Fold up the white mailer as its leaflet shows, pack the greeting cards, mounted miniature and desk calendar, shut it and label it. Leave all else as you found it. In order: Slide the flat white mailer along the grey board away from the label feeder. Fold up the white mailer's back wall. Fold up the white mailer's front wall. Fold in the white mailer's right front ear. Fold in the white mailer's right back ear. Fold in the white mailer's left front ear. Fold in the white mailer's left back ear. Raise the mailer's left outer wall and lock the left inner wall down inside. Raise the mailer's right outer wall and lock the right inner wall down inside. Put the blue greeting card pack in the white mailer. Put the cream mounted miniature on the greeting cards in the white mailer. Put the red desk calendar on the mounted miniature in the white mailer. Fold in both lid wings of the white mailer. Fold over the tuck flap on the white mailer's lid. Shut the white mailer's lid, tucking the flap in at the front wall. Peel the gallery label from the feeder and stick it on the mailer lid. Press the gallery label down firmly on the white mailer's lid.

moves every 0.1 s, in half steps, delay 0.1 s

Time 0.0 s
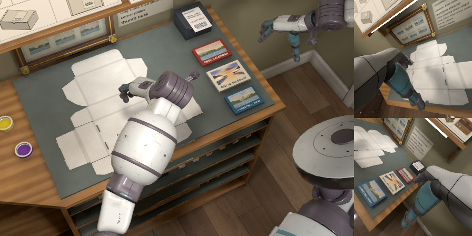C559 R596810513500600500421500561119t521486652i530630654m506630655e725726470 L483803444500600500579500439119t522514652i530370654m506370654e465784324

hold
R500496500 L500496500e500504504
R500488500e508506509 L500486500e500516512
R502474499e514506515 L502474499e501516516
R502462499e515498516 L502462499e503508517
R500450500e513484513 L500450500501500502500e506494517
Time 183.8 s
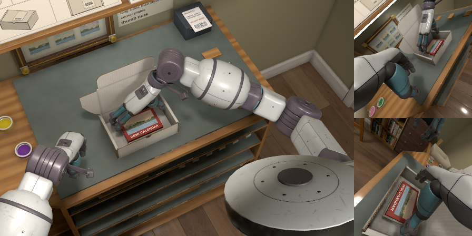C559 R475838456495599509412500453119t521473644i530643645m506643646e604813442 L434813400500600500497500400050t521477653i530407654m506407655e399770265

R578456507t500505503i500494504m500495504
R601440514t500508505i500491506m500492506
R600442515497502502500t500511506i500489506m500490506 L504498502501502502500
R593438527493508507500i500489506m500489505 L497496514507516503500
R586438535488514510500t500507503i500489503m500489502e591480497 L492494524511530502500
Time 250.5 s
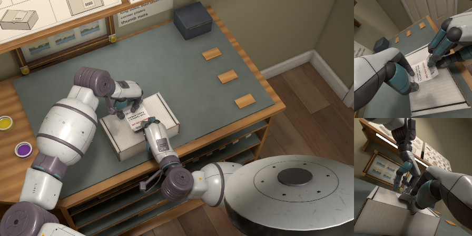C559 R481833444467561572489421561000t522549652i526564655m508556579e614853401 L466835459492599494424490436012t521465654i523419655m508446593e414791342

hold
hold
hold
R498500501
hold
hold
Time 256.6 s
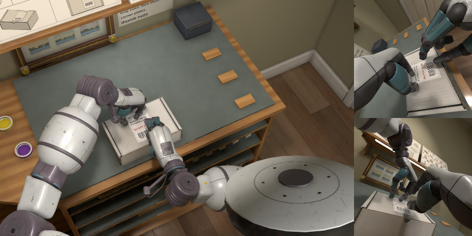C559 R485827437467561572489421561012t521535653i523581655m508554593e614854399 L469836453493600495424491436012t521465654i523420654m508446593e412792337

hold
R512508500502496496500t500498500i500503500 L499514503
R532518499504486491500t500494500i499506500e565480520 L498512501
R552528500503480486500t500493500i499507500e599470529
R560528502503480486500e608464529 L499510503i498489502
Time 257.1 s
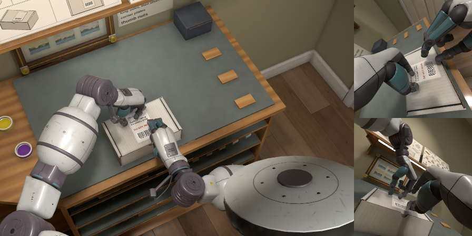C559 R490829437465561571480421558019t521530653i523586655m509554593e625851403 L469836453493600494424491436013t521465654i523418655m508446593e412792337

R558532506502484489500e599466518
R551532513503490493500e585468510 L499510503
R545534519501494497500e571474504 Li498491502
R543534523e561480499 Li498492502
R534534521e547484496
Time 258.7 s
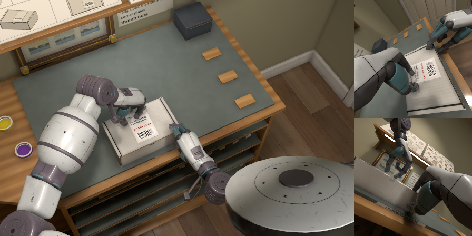C559 R507845442462561570472420553024t521528653i522591655m509554593e650843403 L469836453493600494424491436014t521465654i523417655m508446593e412792337

Ri500495500 L509510485i499498501
L514510474498502501500
Ri501494500 L517510470i499500500
L517508470
Ri501493500 L515510471498502501500i500501500
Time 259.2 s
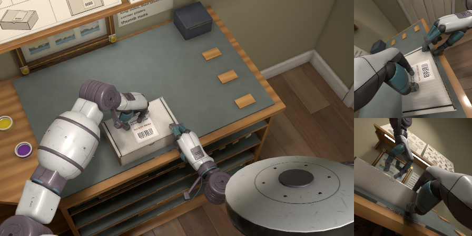C559 R507845442462560570472420553024t521528653i522591655m509554593e650843403 L472836447492600495424491436014t521465654i523416655m508446593e411793333

L515508471i500502500
R497512507 L515506471498504501500
Ri501493500 L515506471i500502500
L513506473
Ri501492499 L509506473497502499500i500501500
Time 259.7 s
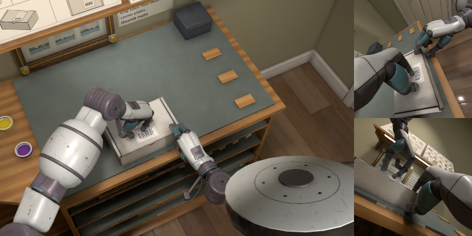C559 R507845442461560570472420553024t521528653i522590655m509554593e650843403 L476836440492600495423490437013t521465654i523419655m508446593e409793328

L500506474
L488506477
L474504486i500501499
L469504500
Ri501492499 L472502520
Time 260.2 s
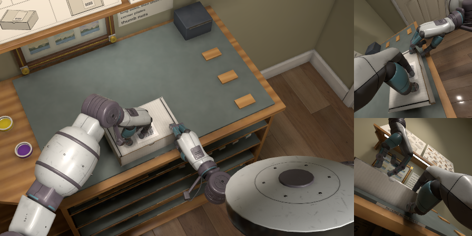C559 R506845442462560570472420553023t521528653i522589655m509554593e650843403 L473836435492600494422490438012t521465654i523420654m508446593e407793323

L475502535
L475504542
L476504544
L476506544i499498501
Ri501492499 L476506544
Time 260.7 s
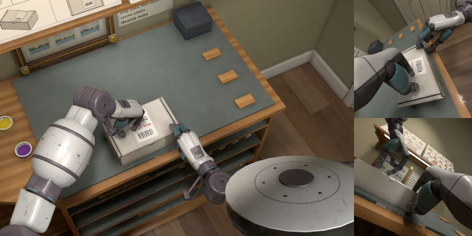C559 R506845442462560570472420553023t521528653i522589655m509554593e650843403 L467836444492600494422490438011t521465654i523421654m508446593e410793330

L477506543i499497501
L486508542i499496501
Ri501491499 L501508539i499495501
L517510534
L531510530i499493502
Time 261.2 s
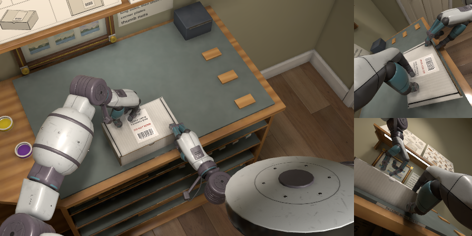C559 R506845442462560570472420553023t521528653i522589655m509554593e650843403 L466836453493600494422490438010t521465654i524423654m508446593e413793338

L537510521i498492502
L538510511i498490502
L535512495
L530514476i498490502
L527514464
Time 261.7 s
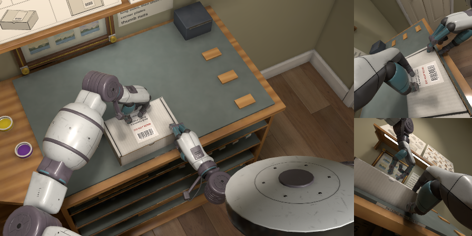C559 R506845442462560570472420553023t521528653i522589655m509554593e650843403 L474836455492600494422490438012t521465654i523421655m508446593e415794341

L524512459i499492501
Ri501490499 L524512456
L524512456
L524510456i500498500
L523510457i500500501
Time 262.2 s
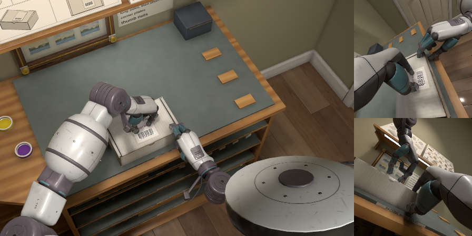C559 R506845442461560570472420553023t521528653i522589655m509554593e650843403 L480836444492600495422491438015t521465654i522414655m508446593e412796333

L519508467i500501500
L510508482i500502500
Li500503499
Li500503499
Li500504499
R499502503500500500500 Li500504500
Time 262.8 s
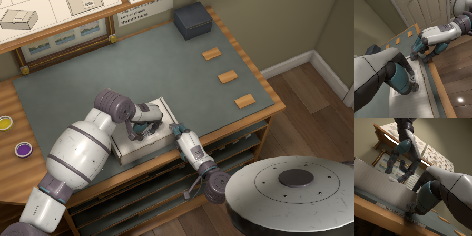C559 R506845442462560570472420553023t521528653i522589655m509554593e650843403 L483836439492600494422491438014t521465654i523417655m508446593e412797331

Ri501490498
L497506499i500503500
R498506501 Li500503499
Ri501493499
Ri501494499 Li500502499
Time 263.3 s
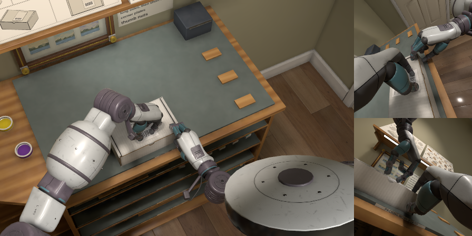C559 R506844443461560570472420553022t521528653i523586654m509554593e650843403 L483837439492600494422490438012t521465654i523420654m508446593e412797331

R500500500500500500500 Li500501500
Ri500495499
hold
Ri500497500 Li500499500
R500500500i500498500
hold
Ri500499500 Li499499501
hold
Ri499500500 Li499498501
Rt500498500i499502500 L499494498t500502500i499495500
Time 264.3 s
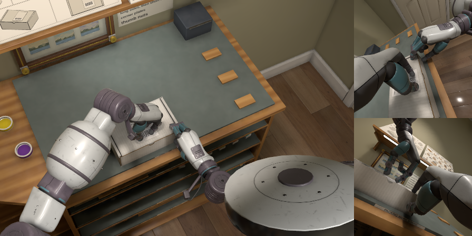C559 R506844443461559570472420553021t521528653i523585655m509554593e651843403 L483836439492600494422490438012t521465654i523421655m508446593e412797331

Rt500495500i499507500 L496474498t500506500i499490500
R500498500498500497500t500491500i498512500 L489456493t500509499i498488499
R502492496495500496500t500492500i499512500 L475450487t501511500i499489500
R503480493i499507500 L457452477t500511500i499491500
R505468492i500502500 L436454467t500509500i500494500
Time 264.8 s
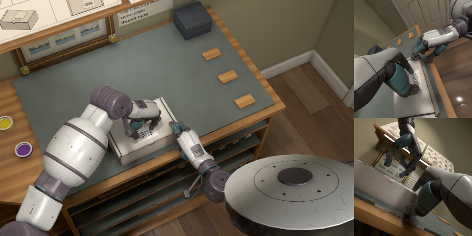C559 R507843442462562569471421554036t521519653i521598655m509554593e650843404 L479828437492600494422490438029t521476653i522407655m508446593e409792328

R512456500 L422454459
R525446513e517476523 L416456456
R536438527e530462533 L416456456e472462437
R545432540e540452536 L417458455e476460440
R545434552e543446534 L417456458
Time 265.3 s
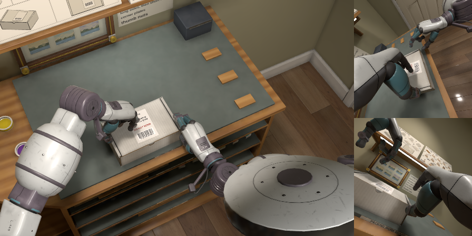C559 R511831444462562569471421554038t521518653i521599655m509554593e654838408 L461818428492600494422490438038t521482653i522402655m508446593e403786316

R544438562e543442534 L417456458
R539444570e541440535 L414456458
R537448576e539440532 L414456458
R526460564e529452524 L434466466
R514480534e514474510 L468482483
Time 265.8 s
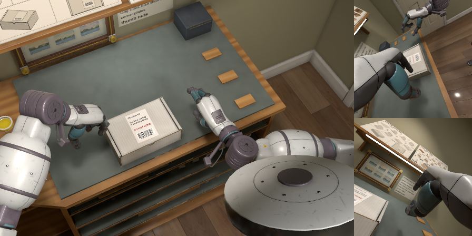C559 R523815462462562569471421554038t521518653i521599655m509554593e666821418 L438805416492600494422491438038t521482653i522402655m508446593e398776299

L492498495
hold
hold
hold
hold
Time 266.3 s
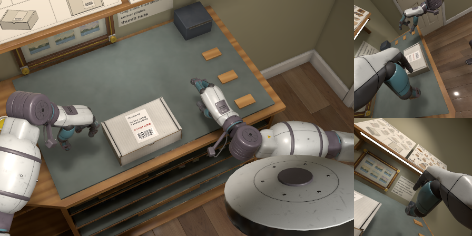C559 R524813464462562569471421554038t521518653i521599655m509554593e667820418 L435804415492600494422490438038t521482653i522402655m508446593e398775299

R501500497
R501500497
hold
hold
hold
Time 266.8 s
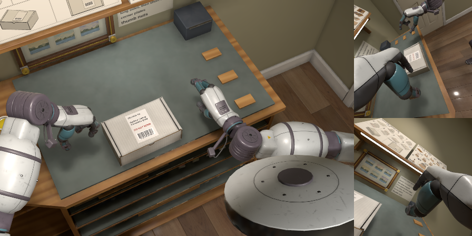C559 R524813464462562569471421554038t521518653i521599655m509554593e667820418 L435804415492599494422490438038t521482653i522402655m508446593e398775299

hold
hold
hold
hold
hold
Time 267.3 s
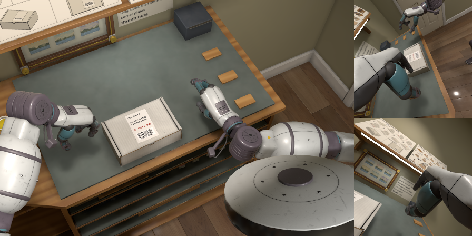C559 R524813464462562569471421554038t521518653i521599655m509554593e667820418 L435804415492599494422490438038t521482653i522402655m508446593e398775299

done
